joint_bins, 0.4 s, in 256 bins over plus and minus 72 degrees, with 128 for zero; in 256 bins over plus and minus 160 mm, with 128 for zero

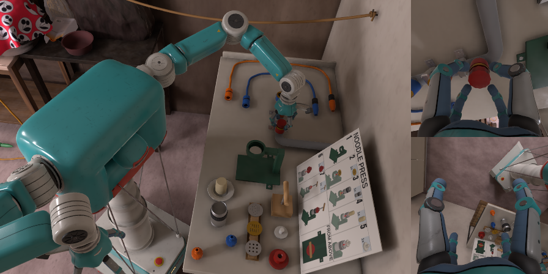R joints 127 92 -90 118 -53 102 142, 327 -329 375, 0 0 -100, 0 100 0, 126, tips 0 -73 123, 72 0 123, 0 72 123, -72 0 123. L joints 80 88 -95 90 -77 68 -24, 449 514 94, 1 0 -100, 77 -63 1, 48, tips 0 31 123, 31 0 123, 0 -30 123, -30 0 123. Torso joints 402. Base. Camera 659 -439 1147, -32 54 -78, 85 52 1

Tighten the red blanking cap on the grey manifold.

128 128 128 128 128 128 128 255 128 128 128 128 128 128 128 128 128 128 128 128 132 128 122 128 130 126 212 96 128 128 128 128 128 128 128 128 128 128 128 128 128 128 128 128
